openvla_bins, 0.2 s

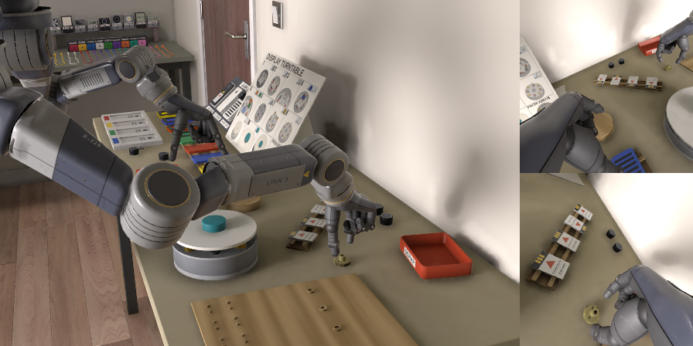R 159 133 1171, 2 93 37, 58 -31 75, 27, tips 15 18 124, 15 75 126, 6 43 74, -10 40 66, -21 39 59. L -132 -43 1345, 11 99 3, -96 11 -24, 71, tips 15 12 123, 15 -103 125, 6 -44 75, -10 -41 66, -21 -40 59. Base. Camera 596, -2 -93 -36

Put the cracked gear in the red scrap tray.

128 135 131 128 128 128 34 128 130 128 128 130 128 128 128 128 128 128 128 128 128 128 128 128 128 128 128 128 188 128 128 128 128 128 128 128 128 128 128 128 128 128 128 128 128 128 128
